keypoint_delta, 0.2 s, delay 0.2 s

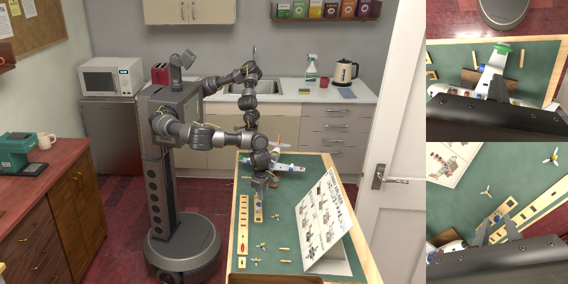R 208 934 1256, 11 99 7, -62 13 -77, 31. L 190 926 1669, -1 100 1, 36 0 93, 0. Base. Camera 1080, -1 46 89, 100 2 0

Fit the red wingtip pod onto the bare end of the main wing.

R444524427496506403461489455 L500500500 B500500500
